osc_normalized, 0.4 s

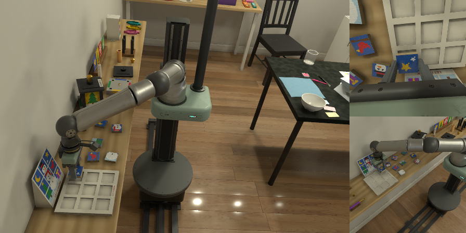R 589 -377 892, 0 0 -100, 100 1 0, 47. Base. Camera 1343 -91 1799, -78 7 -63, 1 100 10

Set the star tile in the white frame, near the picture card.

[-0.001, -0.003, -0.044, 0.000, 0.000, 0.000, 0.36, 0.000, 0.000, 0.000]
